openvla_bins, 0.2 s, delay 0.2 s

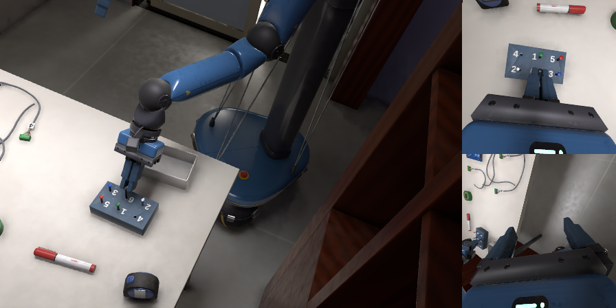R -365 -414 1122, -46 80 39, -22 -53 82, 94. L -240 70 934, -34 88 32, -91 -40 13, 8. Camera 884, 17 -61 -78

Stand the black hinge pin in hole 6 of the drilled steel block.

128 128 128 128 128 128 255 127 132 133 128 128 128 16
